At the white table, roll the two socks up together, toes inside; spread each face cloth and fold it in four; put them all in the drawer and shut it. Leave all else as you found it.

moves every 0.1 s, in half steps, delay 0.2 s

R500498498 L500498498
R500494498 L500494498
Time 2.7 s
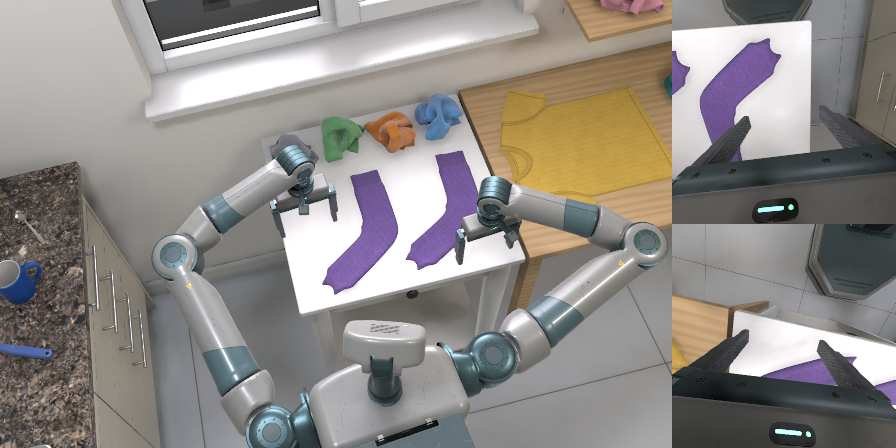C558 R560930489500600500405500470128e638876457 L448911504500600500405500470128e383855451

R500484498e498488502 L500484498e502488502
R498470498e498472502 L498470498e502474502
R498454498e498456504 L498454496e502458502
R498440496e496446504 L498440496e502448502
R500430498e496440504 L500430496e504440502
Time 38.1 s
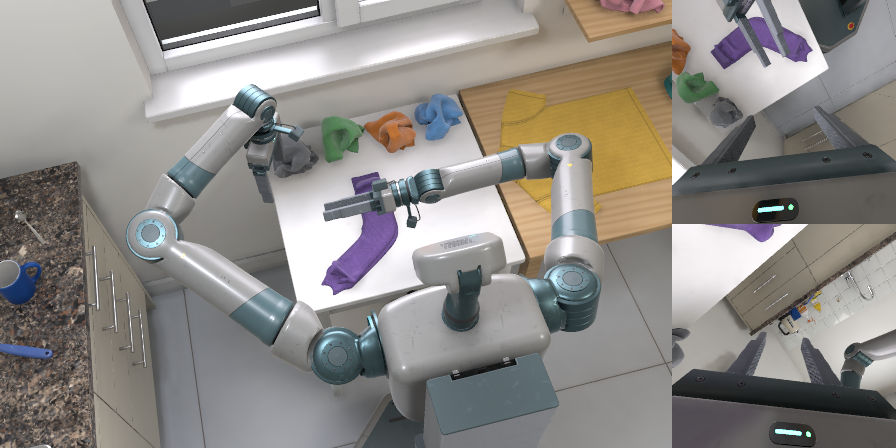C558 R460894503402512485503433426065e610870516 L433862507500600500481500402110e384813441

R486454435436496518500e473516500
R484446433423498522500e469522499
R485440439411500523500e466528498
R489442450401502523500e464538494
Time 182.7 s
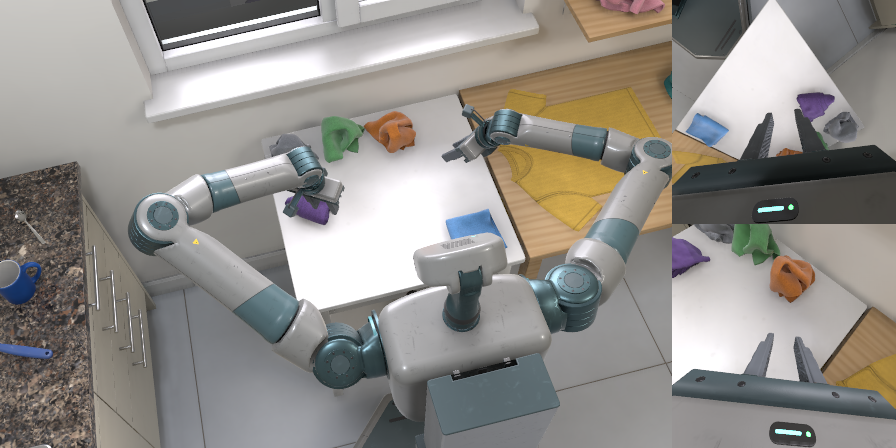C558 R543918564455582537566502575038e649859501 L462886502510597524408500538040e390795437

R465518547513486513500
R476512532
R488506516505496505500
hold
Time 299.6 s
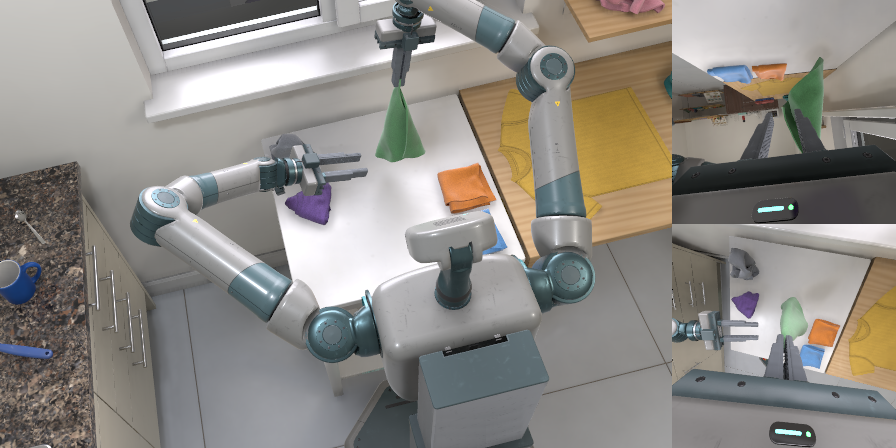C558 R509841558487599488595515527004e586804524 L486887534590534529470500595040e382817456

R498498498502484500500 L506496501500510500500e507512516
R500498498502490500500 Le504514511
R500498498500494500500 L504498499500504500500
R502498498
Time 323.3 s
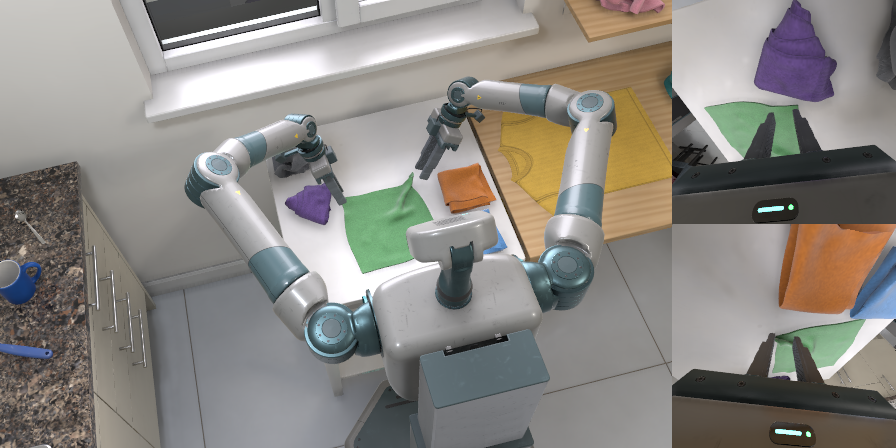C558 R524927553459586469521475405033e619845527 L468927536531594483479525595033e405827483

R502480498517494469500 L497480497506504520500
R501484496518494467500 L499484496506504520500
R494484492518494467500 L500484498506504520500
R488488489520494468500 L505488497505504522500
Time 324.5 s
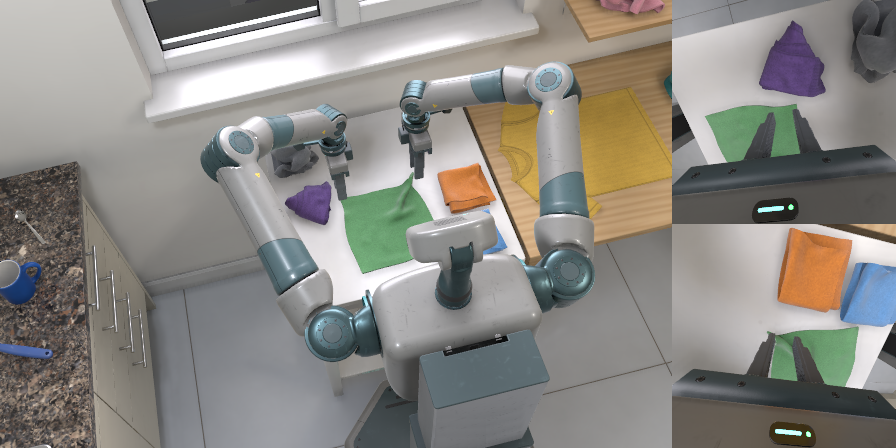C558 R520921550501599489521489403033e595823529 L469921536503599490479511597033e418810487

hold
R501498496500498500500
R499498496500494500500
R495498493502486500500
R492500490504478501500
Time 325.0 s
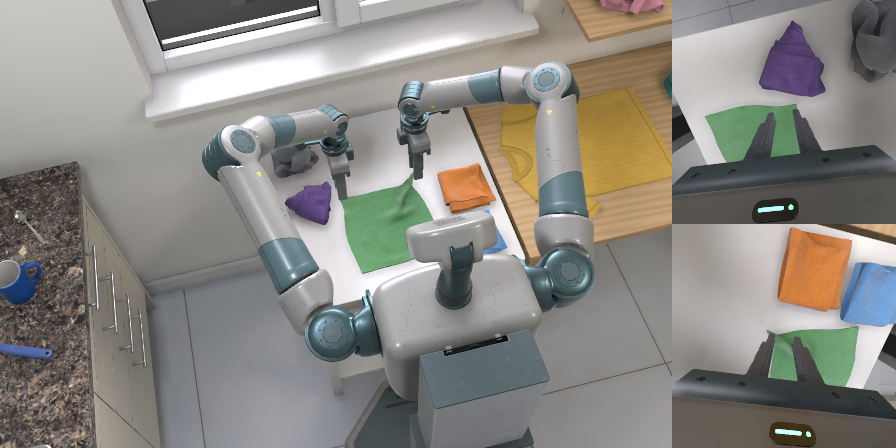C558 R520921549502599490522490403033e594822529 L469921536502599490479510597033e419810487

R489500487503468503500
R485502484503460503500
R486504482503456503500
R486506482505454503500
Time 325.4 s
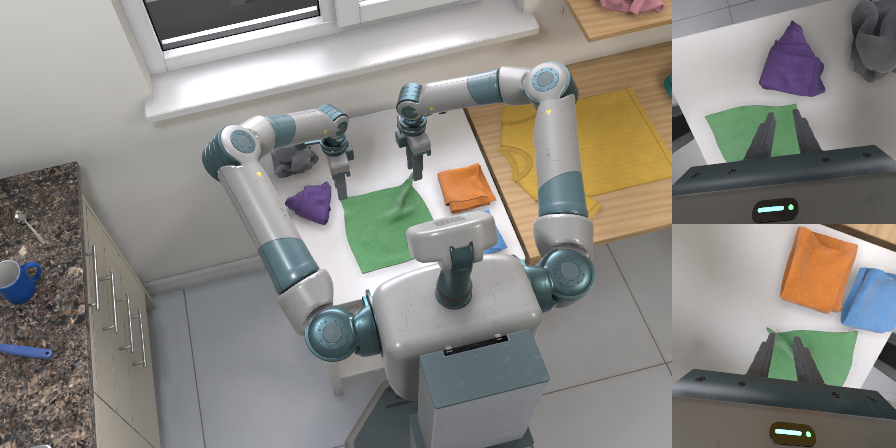C558 R519921548503600491532491406033e593822530 L469921536502599490479510597033e419810487

R486508482505454503500
R485508484505454505500e489506502
R485510484505454505500
R487512485505454503500
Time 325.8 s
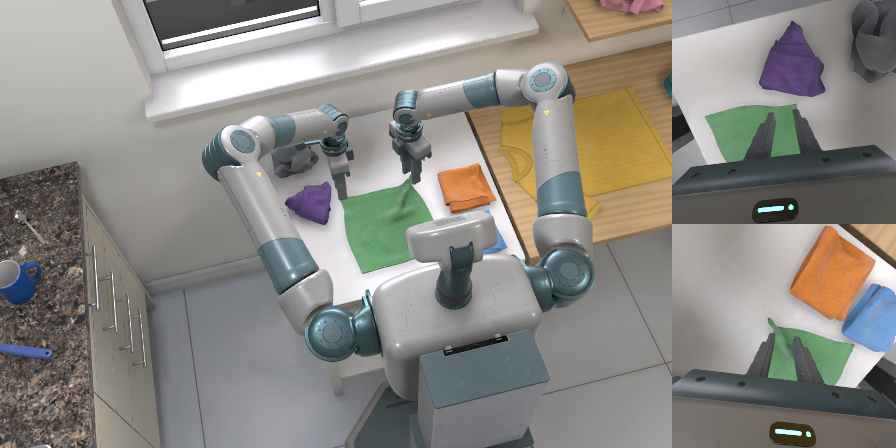C558 R517922546503600494555494416033e592823530 L469921536502599490479510597033e419810487

R487516485505454503500
R487518485503454503500
R485522484503458503500
R485528484503464503500
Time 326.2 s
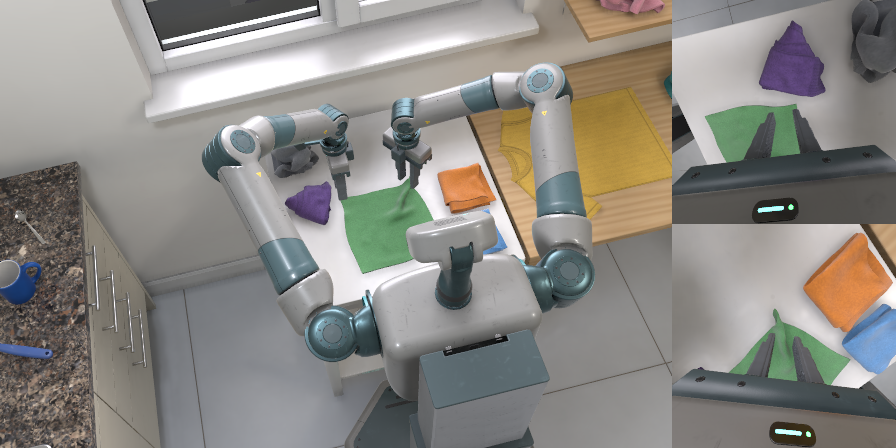C558 R514924544502600498574497433033e590824530 L469921536502599490479510597033e419810487

R487538487503476503500
R492548490
R495550493
R498544498
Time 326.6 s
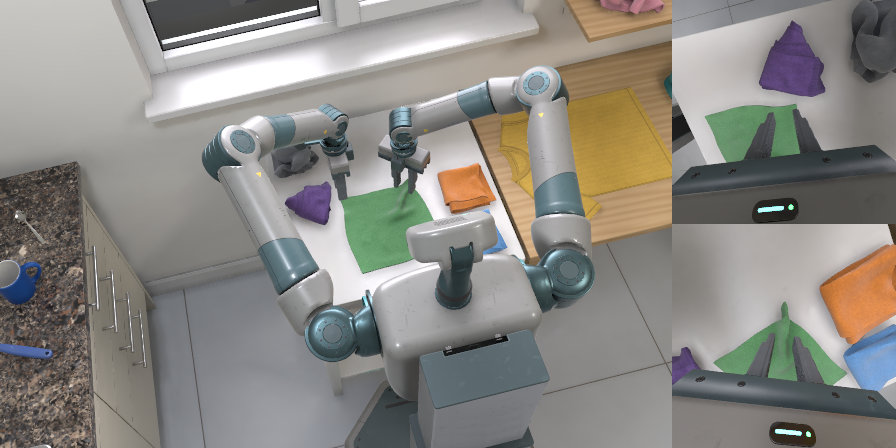C558 R512929542500600500587500451033e589827531 L469921536502599490479510597033e419810487

R500532498
R500520498
R500510498
hold
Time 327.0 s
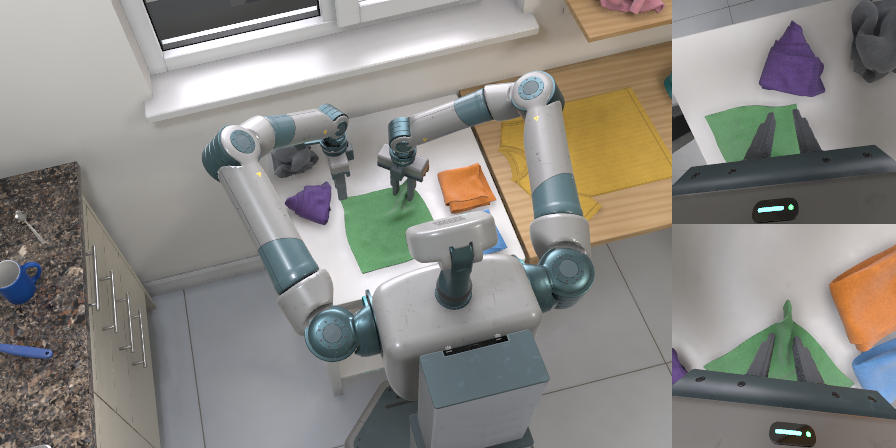C558 R511937541500600500588500452033e587832531 L469921536502599490479510597033e419810487

hold
hold
R500504498500500500533
hold
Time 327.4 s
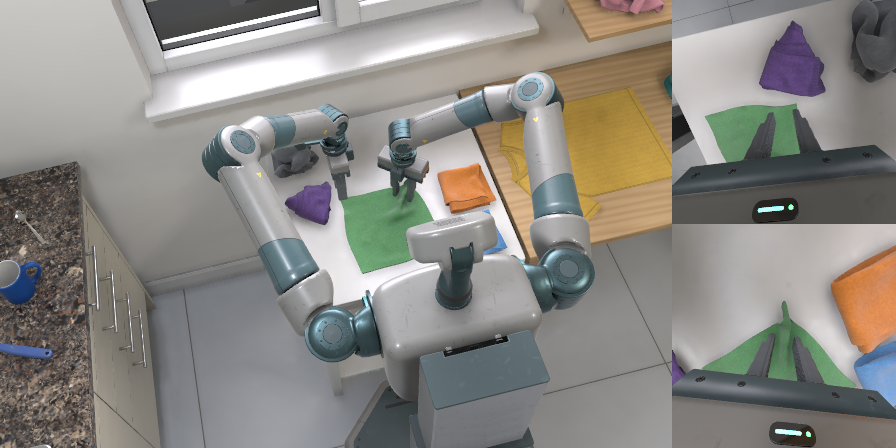C558 R511937541500600500588500452033e587833532 L469921536502599490479510597033e419810487

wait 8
R501500496
R503496497
R501486496
R501478496
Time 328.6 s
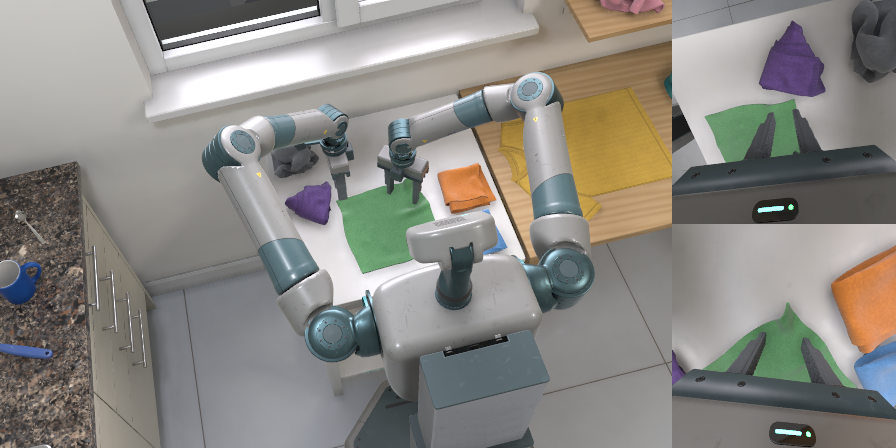C558 R511937541500600501588500452066e587833532 L469921536502599490479510597033e419810487

R500474498
R500478498
hold
hold
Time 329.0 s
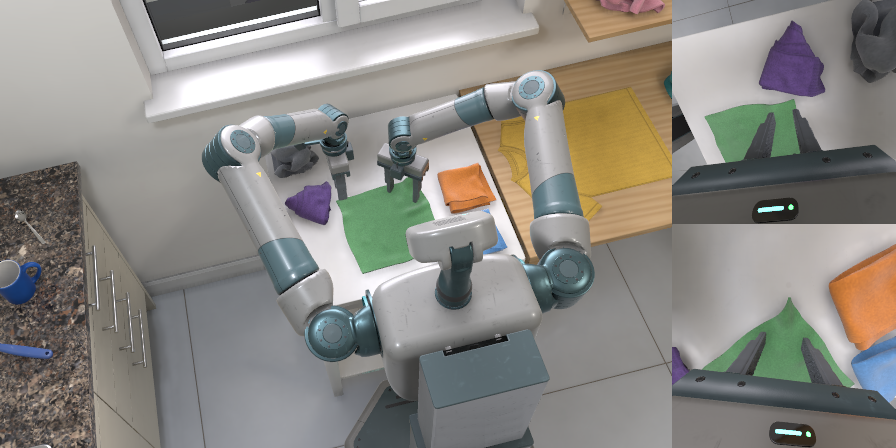C558 R511935541500600500588500452066e587831531 L469921536502599490479510597033e419810487

R502496498
hold
hold
hold
R502496500498504500467
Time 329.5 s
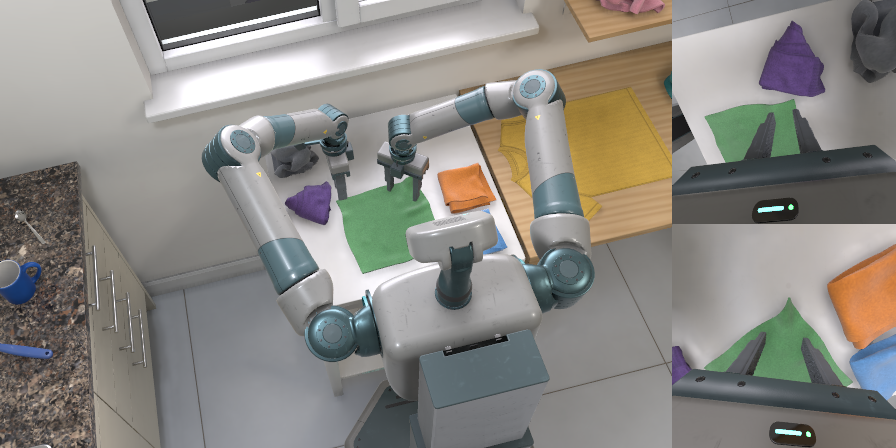C558 R511934541500600500588500452066e588830531 L469921536502599490479510597033e419810487

R503492503498506500500
R505484507498514500500
R508478512498520500500
R511468517496528499500
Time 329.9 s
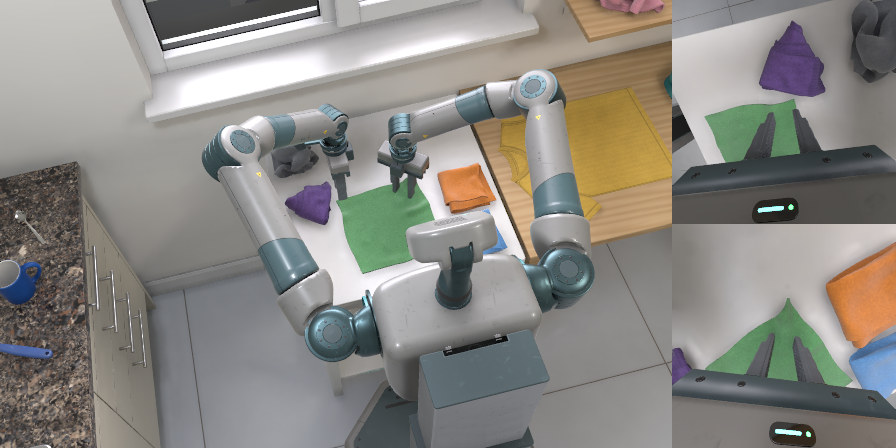C558 R511933541500600500587500450033e588830531 L469921536502599490479510597033e419810487

R514464522494536499500
R514464522495540497500e505484497
R516468522495542497500e498484498
R514474522495542497500
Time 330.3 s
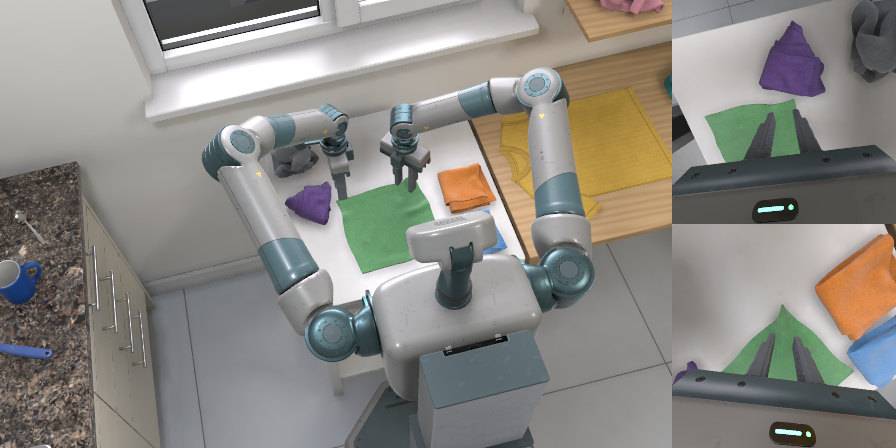C558 R513928544501600497578498437033e589828531 L469921536502599490479510597033e419810487

R514480522495542495500
R514484520495542495500
R514486520497544495500
R513488517497544495500
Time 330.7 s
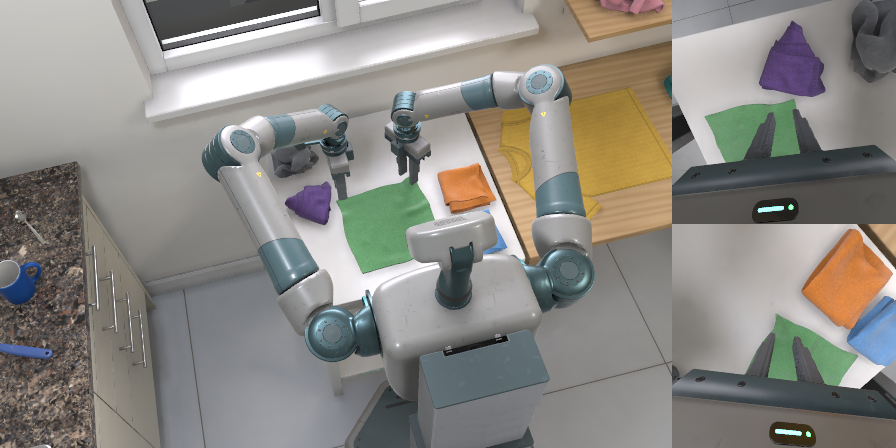C558 R515924548502600494560494421033e590825530 L469921536502599490479510597033e419810487

R513490515497542495500
R511492513497536495500
R510494510499530496500
R506496508498522498500
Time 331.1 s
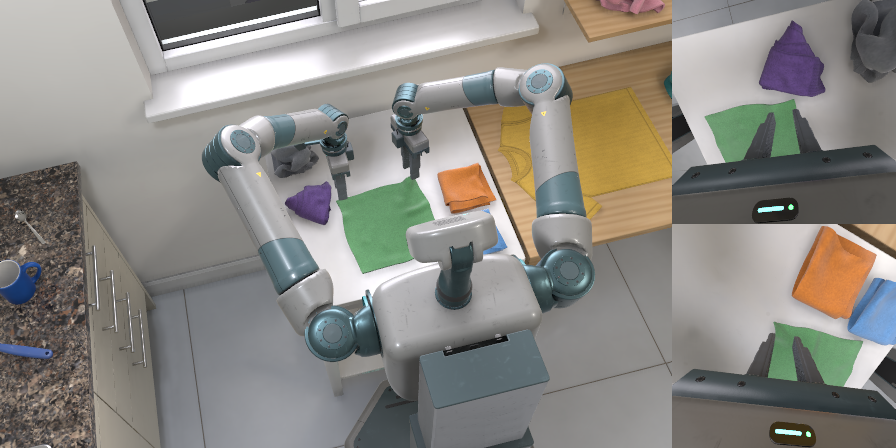C558 R517923551503600491539491409033e590824530 L469921536502599490479510597033e419810487

R503496503500516498500
hold
R500498498500504500500
hold
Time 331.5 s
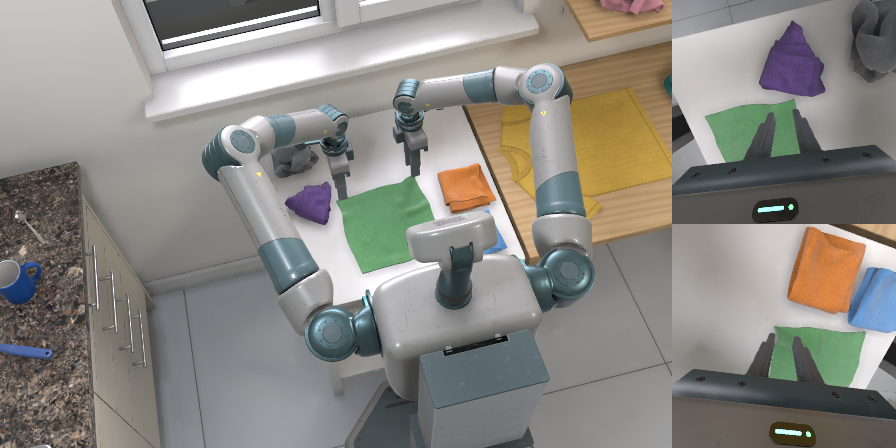C558 R518922553503599490527490404033e590824530 L469921536502599490479510597033e419810487

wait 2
R500500498 L500502498
R498504500500498500500 L502508498
R496510499 L502518502500498500500
R494518499500494500500 L501528504500496500500
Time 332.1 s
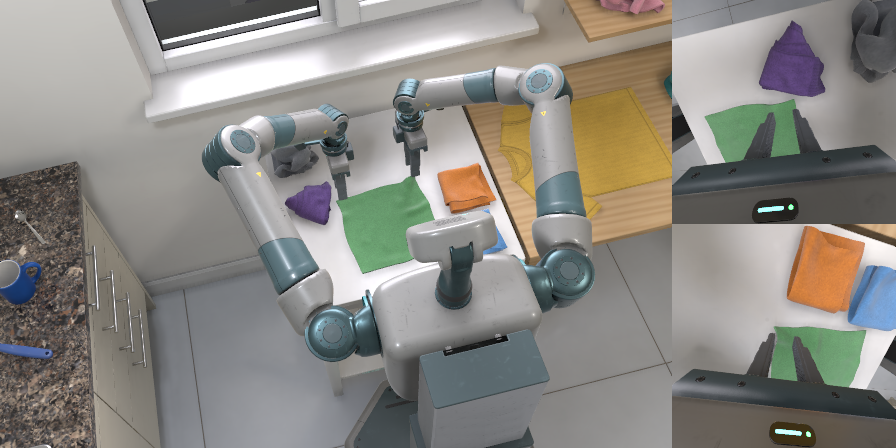C558 R518922553503599490526489404033e590824530 L469921536502599490479510597033e419810487

R492530498500492500500 L501540506500494500500e499542514
R490540498500490500500 L501550506500494500500e495554515
R492550498500492500500 L501558504500494500500e495558515
R496554499502494500500 L500558502500494500500e500554516
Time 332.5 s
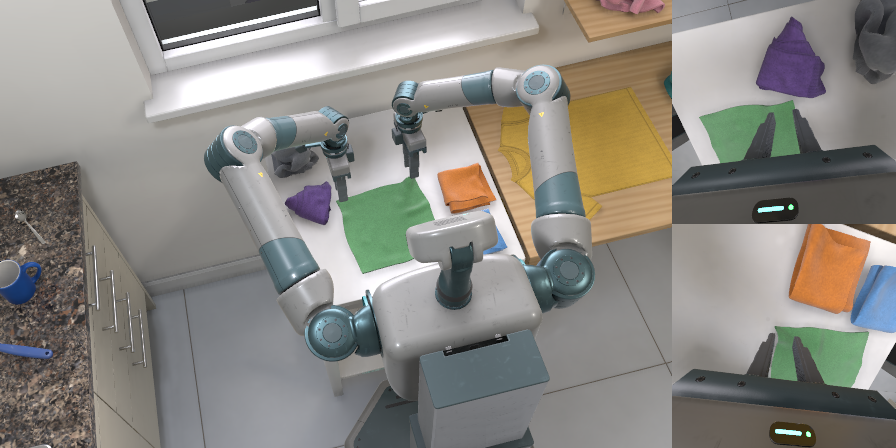C558 R517925553503599490529489405033e589826530 L469925537502599490477511597033e420813489

R498550500502496500500 L500550500
R500544498 L502538498502498500500
R500530498 L502524498
R501520496 L500514498
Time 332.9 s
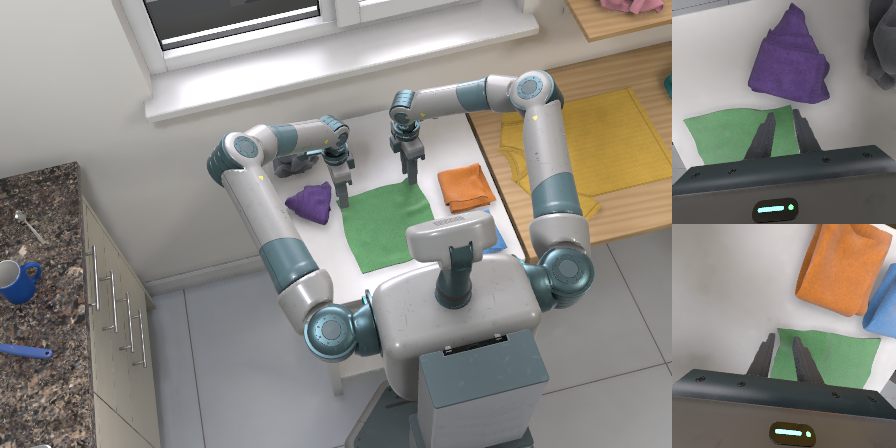C558 R516934553503599490533489406033e586831531 L469935538503599489474511596033e419821491

R500510498 L500508498
hold
hold
R500502498500500500495 L500506498498500500495
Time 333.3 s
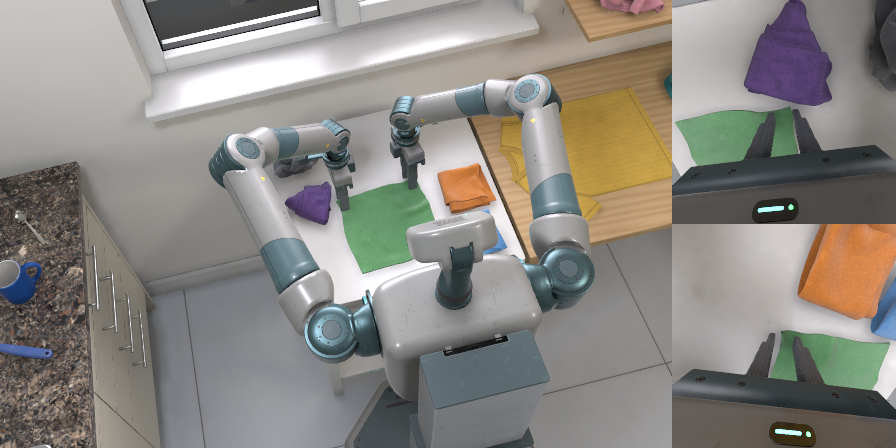C558 R516938553503599490533490406033e586834532 L469938538503600490473510596033e419823492

hold
R500502498 L500506498498500500495
R500502498500500500495 L501506496
L501506496500500500495
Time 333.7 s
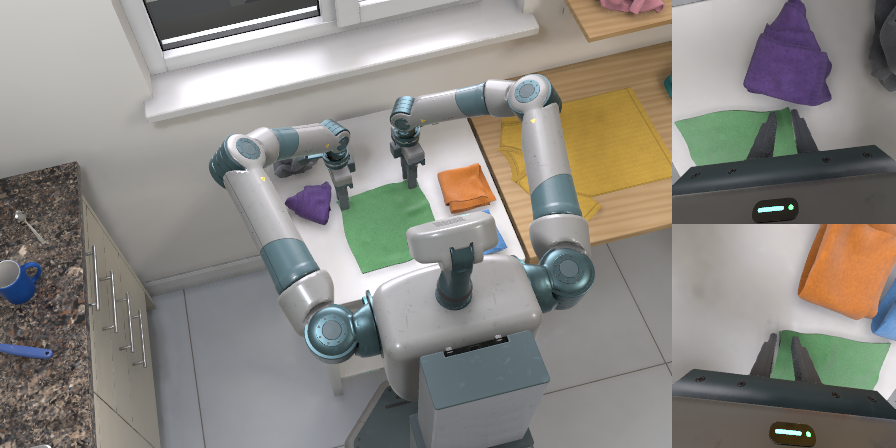C558 R516938553503600491533490406028e586834532 L469938538503599490473510596028e420823492

R500502498500500500495
L501506496500500500495
R500502500500500500495
L501504496498500500496
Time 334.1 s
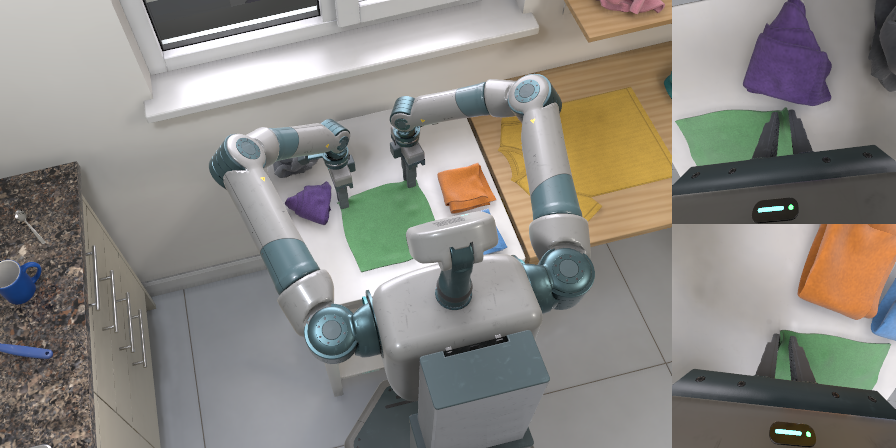C558 R516938553503599490533490406019e586834532 L469938538503600491473510596019e420823492

R500502500500500500496
L498504498500500500497
R500502500500500500497
L498504498500500500497
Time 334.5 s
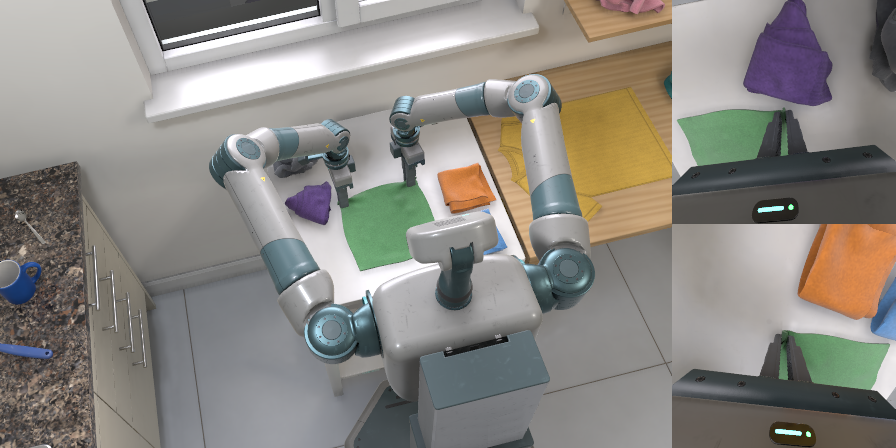C558 R516938553503599490533489406011e586834532 L469938538503599490473510596010e420823492

R502502498500500500497
hold
hold
hold
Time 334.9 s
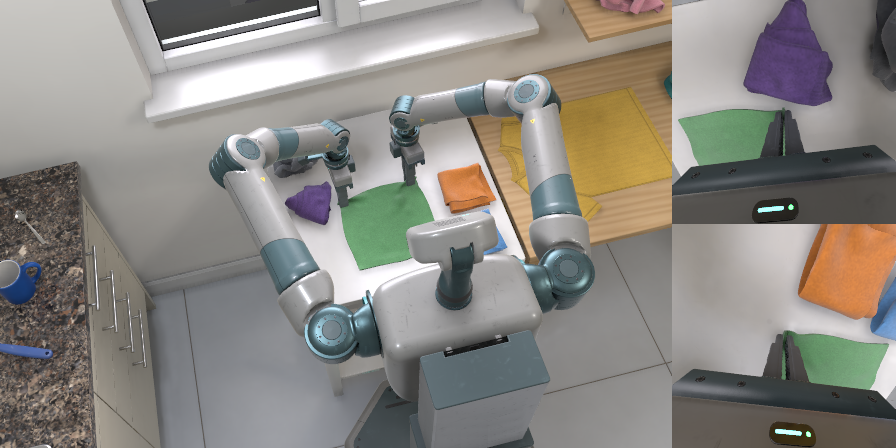C558 R516938553504599490533489406006e585834532 L469938538503599490473510596005e419823492

R500502498500500500497 L498504498500500500505
hold
R500504500
hold
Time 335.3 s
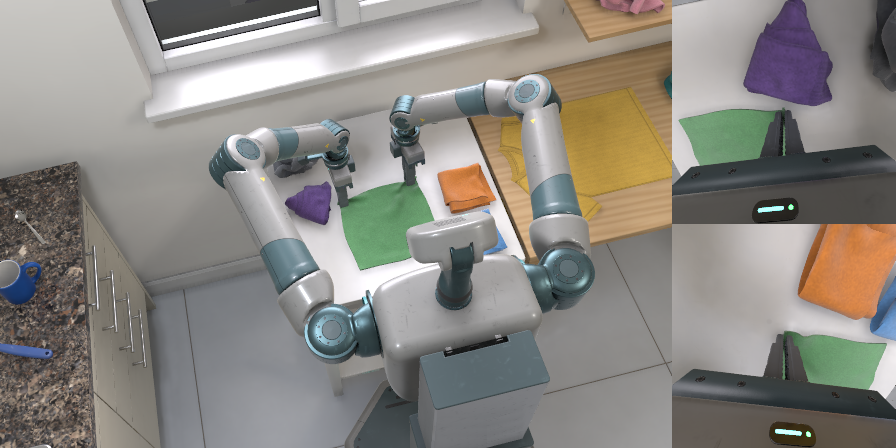C558 R516938553503599490533489406005e586834532 L469938538503599490473511596005e419823492

hold
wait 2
Re504516501
R500502498502500500505e514536503
Re520556504
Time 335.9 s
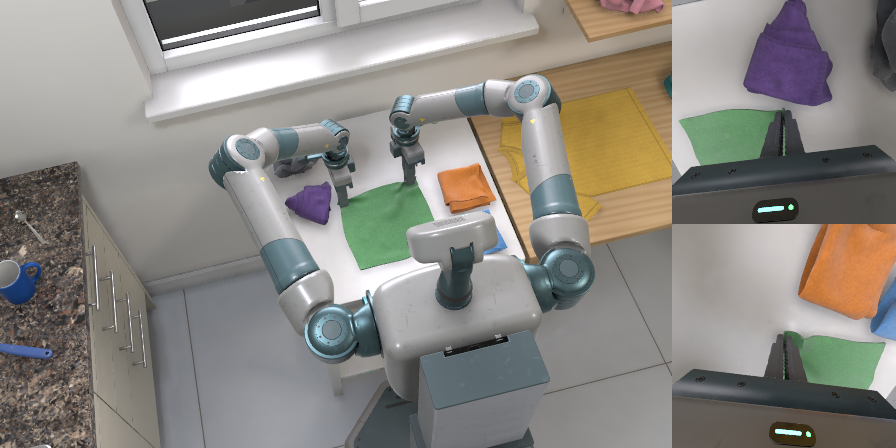C558 R516938553503599490533489406004e585834532 L469938538503599490473511596005e419823492

Re522570503
Re522574501 Le502508502
Re520584501
Re523594497
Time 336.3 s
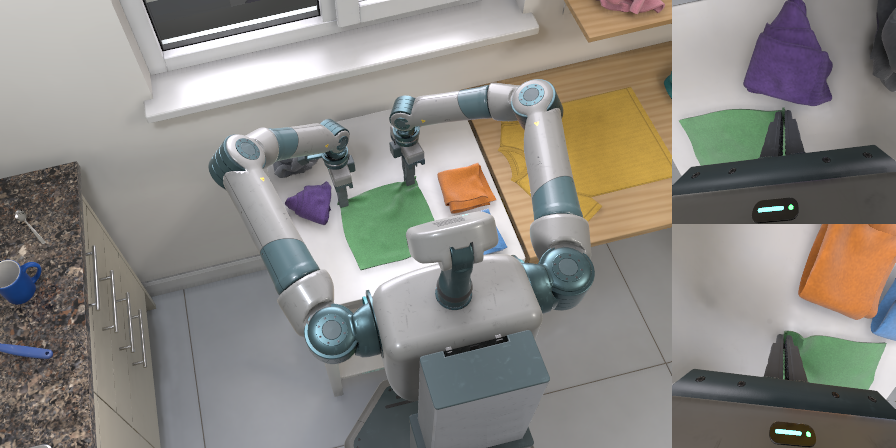C558 R516938553503599490534490406004e588840532 L469938538503599490473511596005e419823492

Re515584495
Re510576494
R504498499 L499498496
R505490497 L499490496
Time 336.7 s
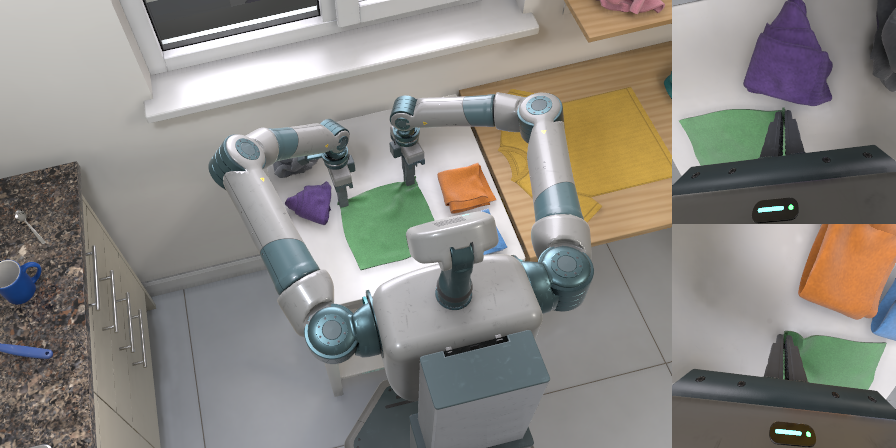C558 R516938553503599490534490406004e592852532 L469938538503599490473511596005e419823492

R506474493 L502476492
R505456489 L503458486
R507436479 L507438477502504500500
R511426470502500500500 L509426467504506499500
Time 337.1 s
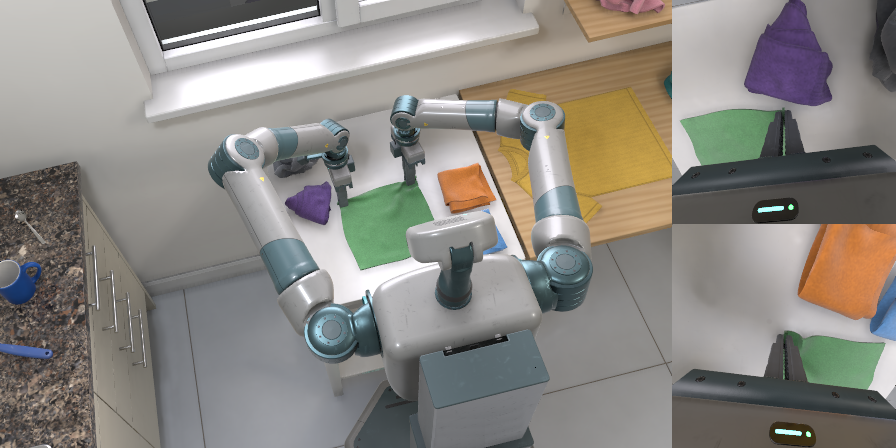C558 R516937553503599490533490406004e594858531 L469937537503599490473511596005e419823491

R514424458504498501500 L514422458506510499500
R517426451506496501500 L516426448507512497500
R522438439508494502500 L518438437509516498500
R524450432508494502500 L520450429509520496500
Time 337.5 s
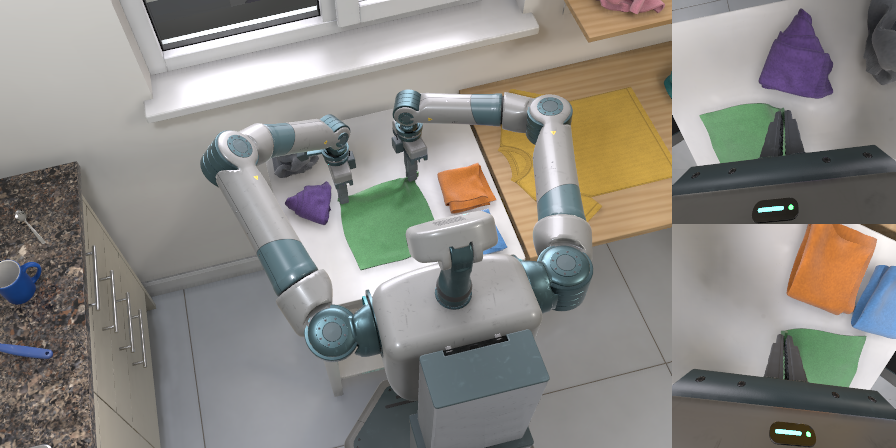C558 R517926549503600492534491406004e597852532 L470926533503600492476508597005e416814487

R527464424510494502500 L524464419511522496500
R528474420510494502500 L525474415511524496500
R531486419510494502500 L526486414513524497500
R529498418510492502500e528516494 L526498414513524497500e489488483
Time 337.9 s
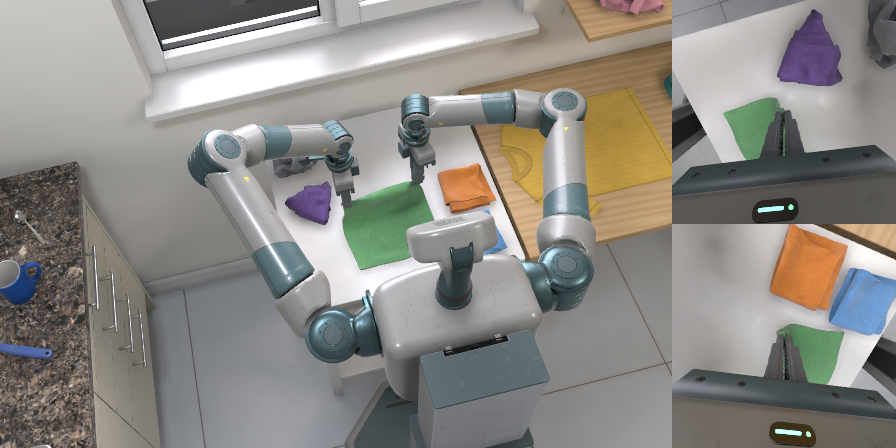C558 R521917539502600497537497407004e604846531 L473918523504600497486503599005e412805481

R528514420510492500500e524530495 L525514415513522497500e480508489
R525528426510494500500e517536496 L524528421511520496500e471540500
R521532441508496500500 L518532437509518498500e468556505
R516532456506496501500 L517532453507514497500e459582507
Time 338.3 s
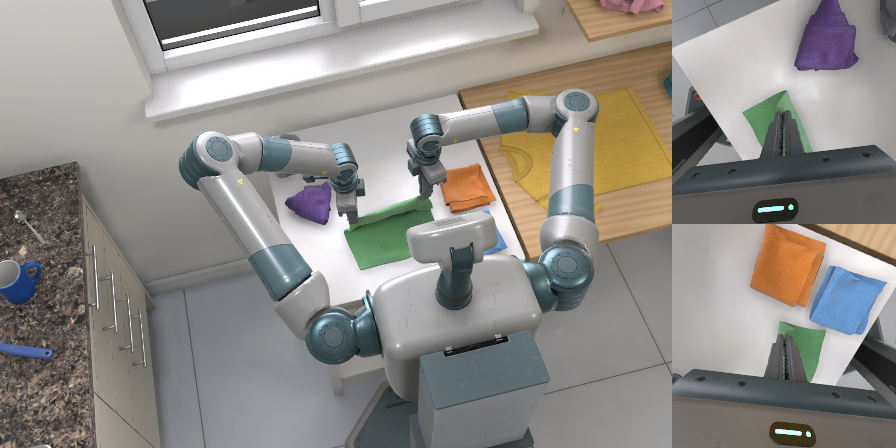C558 R525916526500600503540503409004e610847530 L478917509506600505499495600005e410801477

R511526468e507546495 L514526464506512499500e441632505
R510524474504496501500e504572493 L509524471506508499500e431656497
R508524475e503596488 L504524474506508499500e442652493
R510530476504498499500e502604484 L503530476506506499500e459636493
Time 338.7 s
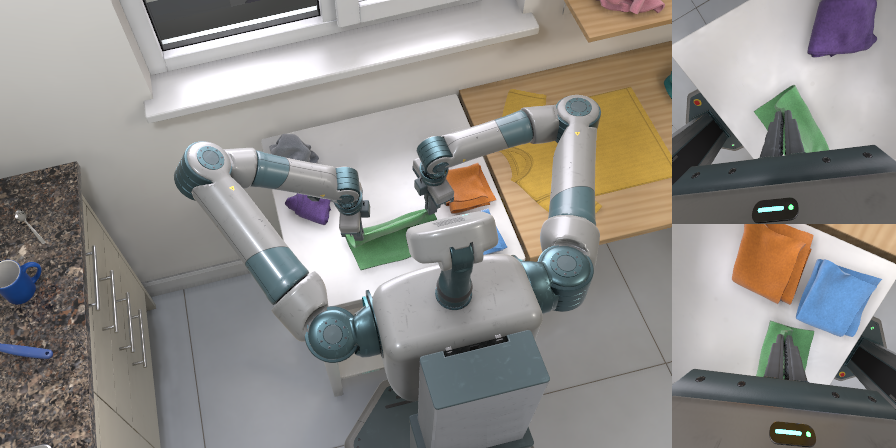C558 R528921518499600508543507410004e612852529 L481922500508599508508491599005e403813478

R510536474504498499500e500598482 L506536475506506501500e473622494
R509536477e500576484 L505534479504506501500e485598495
R507528485504498501500e501552486 L504528484e490566498
R504516493e502526492 L502516490502504500500e495534497
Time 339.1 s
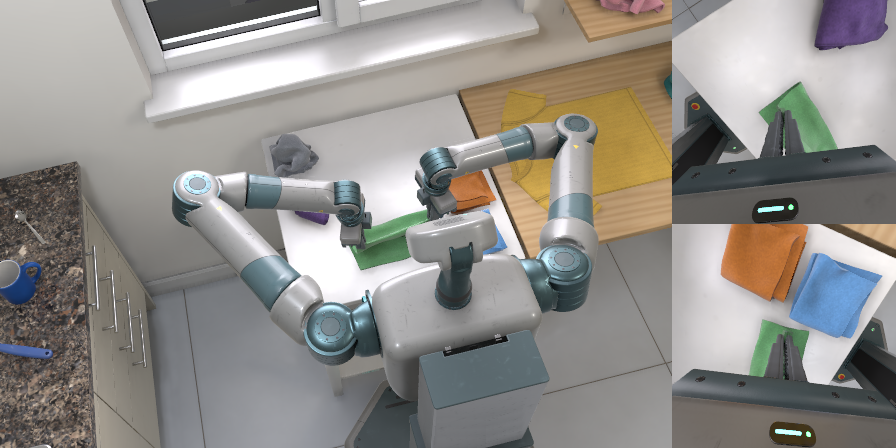C558 R529926514499600509544508410004e612867527 L481926496509599511512488599005e395836477

hold
hold
hold
R502498498
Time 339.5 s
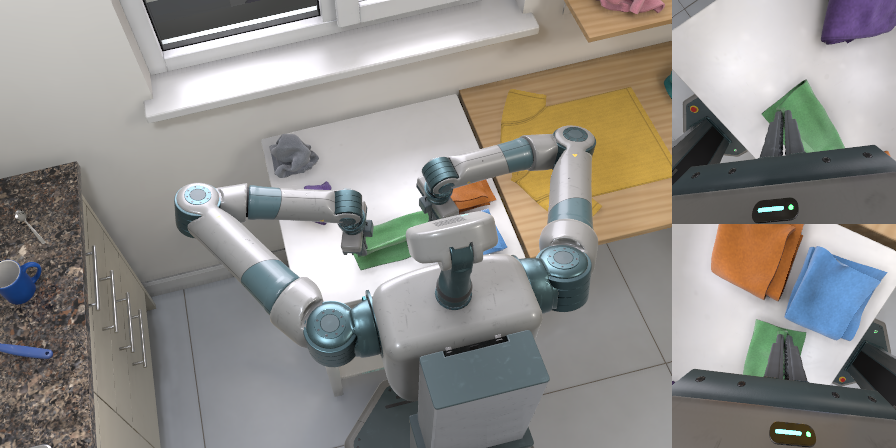C558 R530930512499599510544510411004e612874525 L482930495509599512514487598005e394845476

hold
R502500498 L498500498
R502502500 L498502498
R502510500 L498510498
R502518502 L498518498
R501524504 L498524498
R501520504 L498520500
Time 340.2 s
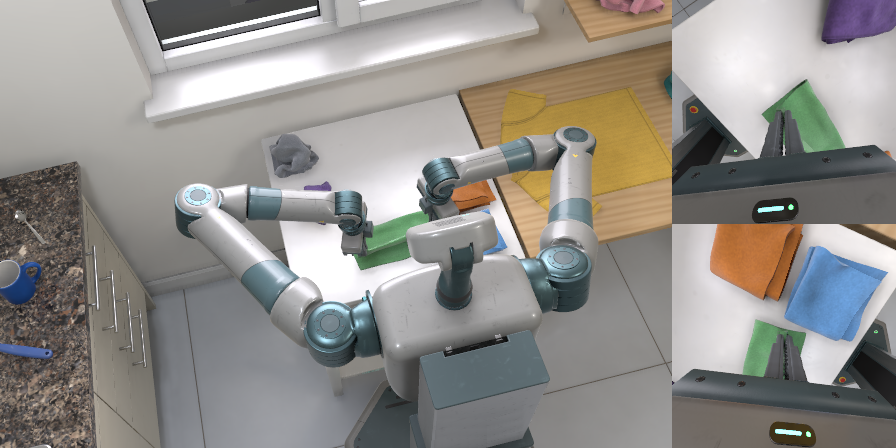C558 R530931512498599510544510411004e613874525 L482931495509599512514486598005e394845476

R502514502 L500514500
hold
hold
hold
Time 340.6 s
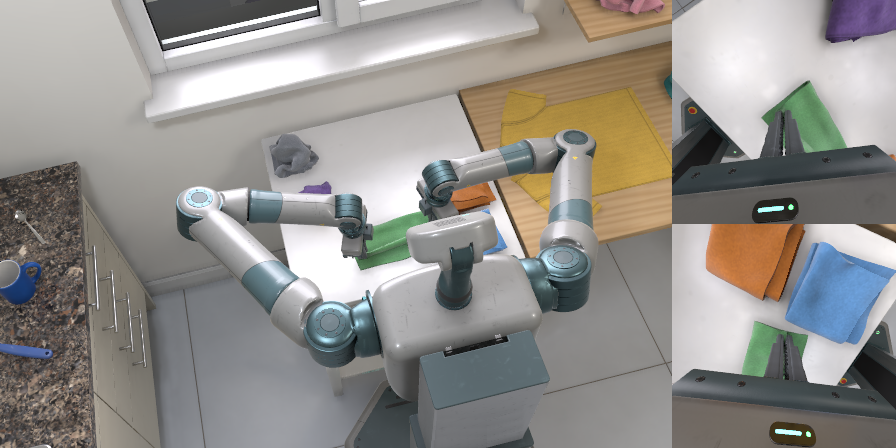C558 R530934513498599510544510411004e613876524 L482934495509599512514486598005e394848476

R502502498500500498536 L498500498500500500535
hold
L500498498
R500498498
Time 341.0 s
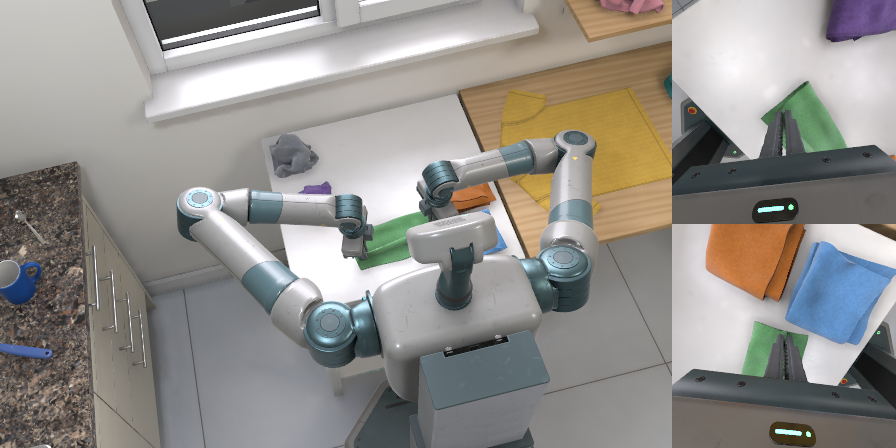C558 R530934513498599511544510411015e613877524 L482935495509599512514487598019e394849476

hold
R500496498 L500496498
L500494500
R500494498
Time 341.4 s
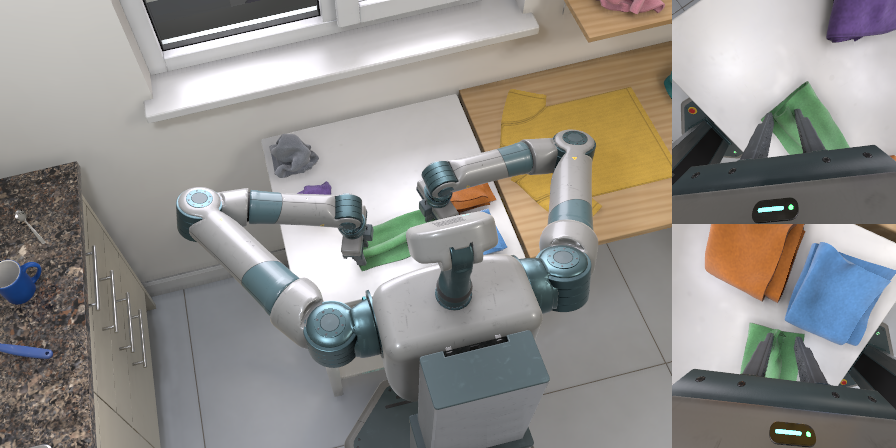C558 R530934513499599511544510411040e613877524 L482935494509599512514487598040e394848476

R500492498 L500492498
hold
hold
hold
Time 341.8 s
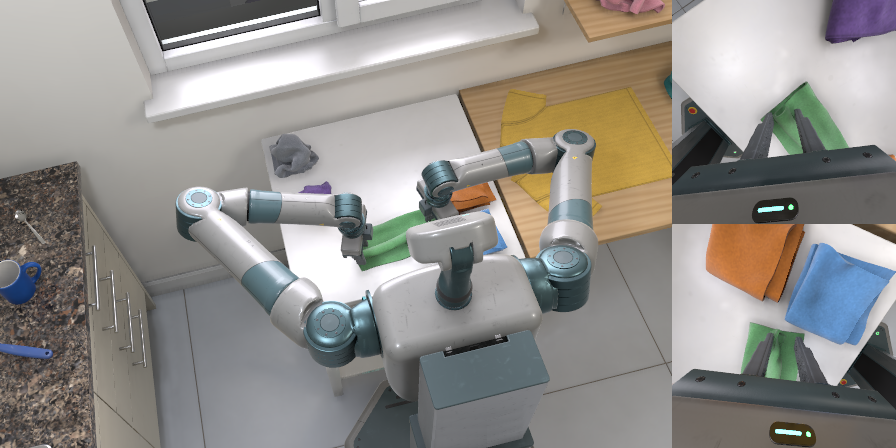C558 R530934513499599511544510411040e613876524 L482934495509599512514486598040e394848476

hold
R500488500 L500490498
R500478500 L500478500
R500456500 L498456500
R500440498 L496440499e495454493
R500442498 L496442499
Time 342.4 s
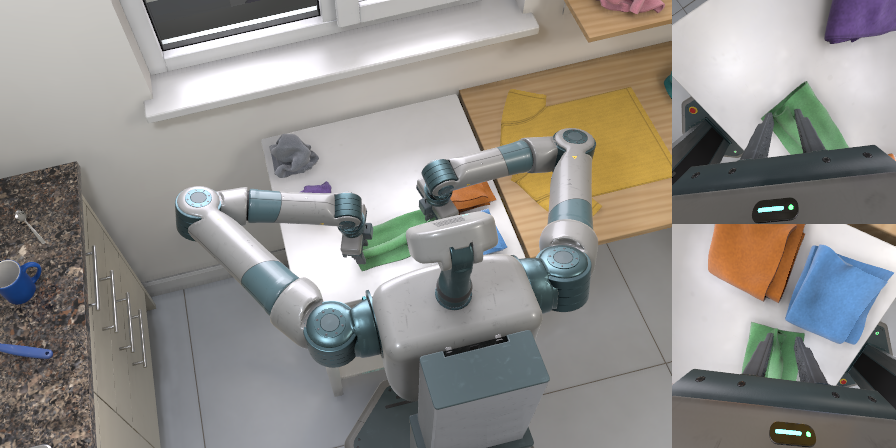C558 R530932513499599511544510411040e613875525 L482933495509599512514487598040e394847476

R500454498 L498454498
L498472498
R502486500
hold
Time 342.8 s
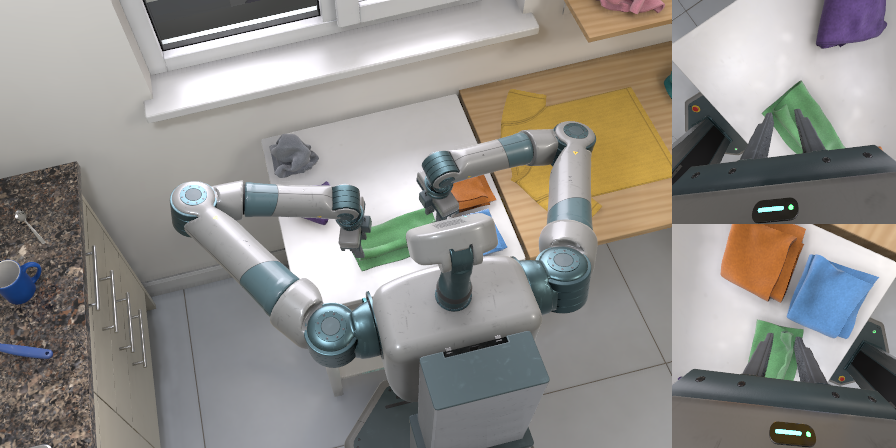C558 R530924513499599511544510411040e611871527 L481924495509599513514486598040e393840475

hold
hold
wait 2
R506496501500498502500e508514494 L504498499502502502500
R513492507e522512493 L508496502502506502500
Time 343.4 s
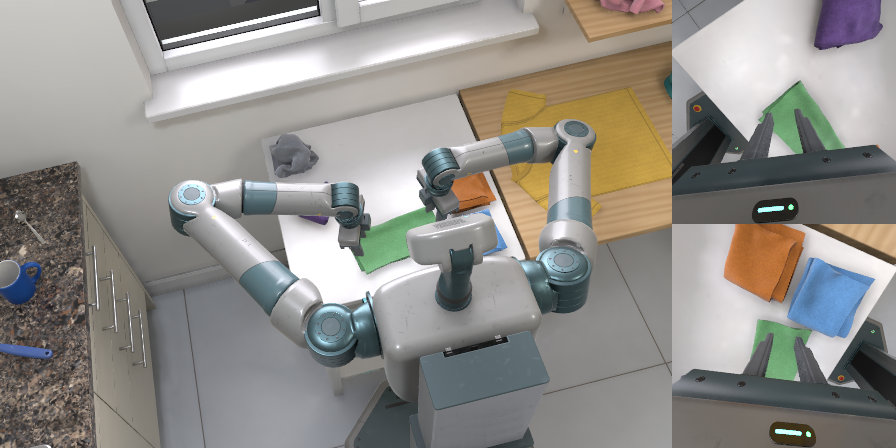C558 R530922513499599511544510411040e611870527 L481922495509599512514487598040e393839474

R525484518499492506500e544500487 L513494505499510504500
R538476531500488508500 L519492508499516506500
R555466545499484512500 L526488512498524508500
R570460555500480516500 L532486513497530512500
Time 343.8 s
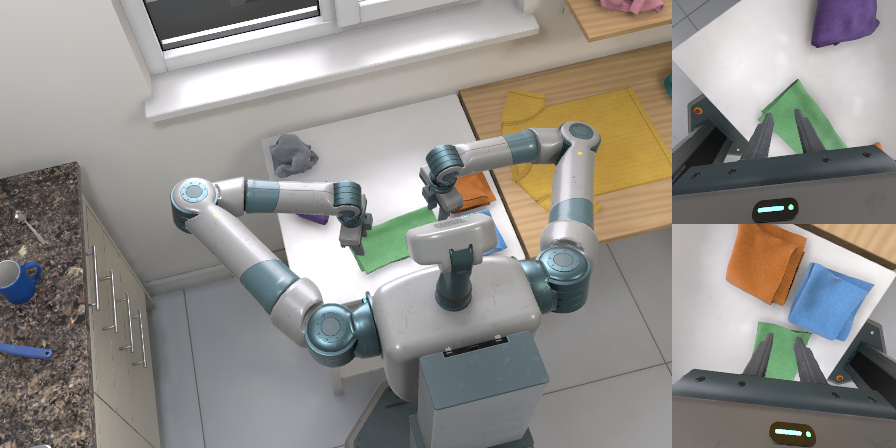C558 R532921515497599510546510412040e614871526 L482922495508599512517487598040e394839475

R578454563499476520500 L535484516499536514500
R580452563499472522500 L537484517499538514500
R571454559499472522500 L539486519499540514500
R556458554501470521500 L539490519497540514500e562480543
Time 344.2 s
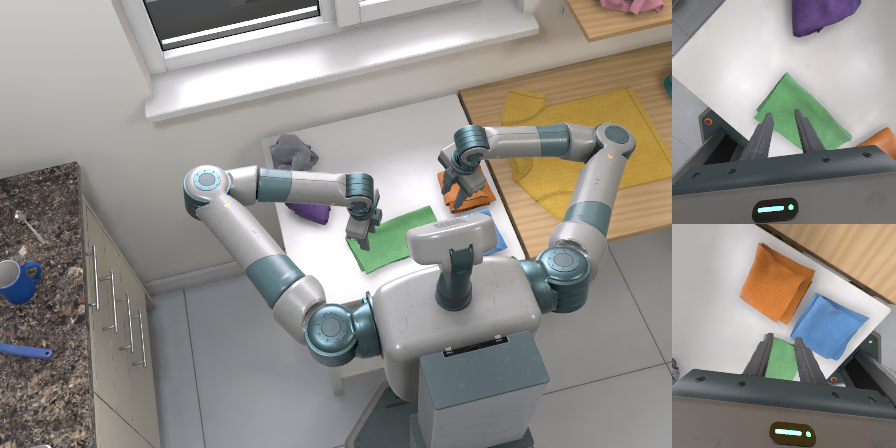C558 R543915524487599509555515418040e632867520 L487920498504599510534490593040e401836481

R541464546508468512500 L539494519495534511500e561482538
R533470542514464503500 L539498517496526507500
R526474541519462496500 L538498515495520505500
R522476540522462493500 L538498515495518503500
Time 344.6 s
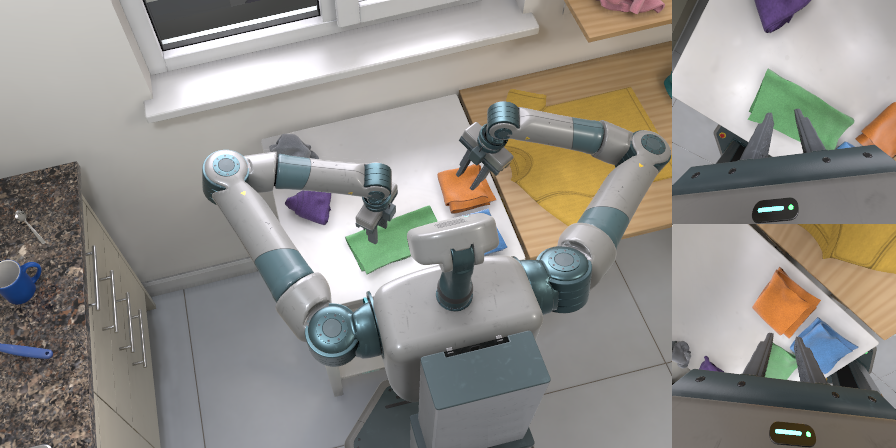C558 R553908533476597507567522429040e648864511 L493919501498600508554495584040e411832488

R522476538524462493500 L538498515495518503500
R521476535524462493500e512482492 L538500515495516503500
R521478535524460493500e514482491 L538500515495516503500
R517478535524460493500 L538500515495516503500
